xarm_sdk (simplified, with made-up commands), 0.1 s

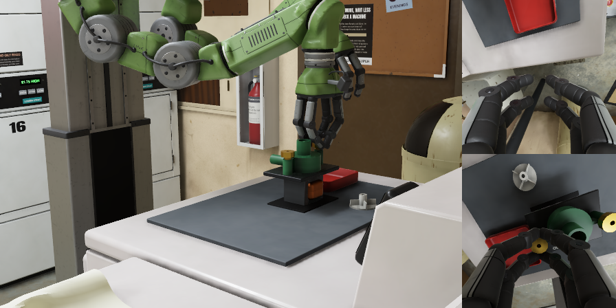R 573 45 125, 0 0 -100, -30 -96 0, 0, tips 19 -4 146, 18 6 147, -18 6 147, -18 -6 146. L 488 283 189, 30 6 -95, -92 27 -27, 16, tips 18 16 147, 18 -16 147, -18 -16 147, -18 16 147. Base. Camera 1282 -985 378, -66 72 -22, 74 68 -2
right.set_servo_cartesian([573.2, 45.1, 124.9, 179.8, 0.0, -17.2])
right.set_gripper_position(0)
right.move_thumb(19.1, -4.5, 146.3)
right.move_index(18.4, 6.5, 146.9)
right.move_middle(-18.4, 5.7, 146.7)
right.move_ring(-18.4, -5.6, 146.2)
left.set_servo_cartesian([487.6, 282.7, 188.8, -164.1, 7.7, -103.8])
left.set_gripper_position(108)
left.move_thumb(18.4, 16.2, 146.6)
left.move_index(18.4, -15.8, 146.6)
left.move_middle(-18.4, -15.8, 146.6)
left.move_ring(-18.4, 15.8, 146.6)
base.move(0.0, 0.0, 0.0)

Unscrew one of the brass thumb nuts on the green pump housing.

right.set_servo_cartesian([573.7, 45.4, 135.7, 179.8, 0.1, -18.2])
right.set_gripper_position(33)
right.move_thumb(18.1, -13.5, 146.3)
right.move_index(18.4, 13.5, 145.9)
right.move_middle(-18.4, 13.7, 145.7)
right.move_ring(-18.4, -13.6, 146.2)
left.set_servo_cartesian([487.4, 282.5, 189.0, -164.1, 7.7, -103.9])
left.set_gripper_position(109)
left.move_thumb(18.4, 16.6, 146.7)
left.move_index(18.4, -15.7, 146.8)
left.move_middle(-18.4, -15.7, 146.8)
left.move_ring(-18.4, 15.7, 146.8)
base.move(0.1, 0.0, 0.0)
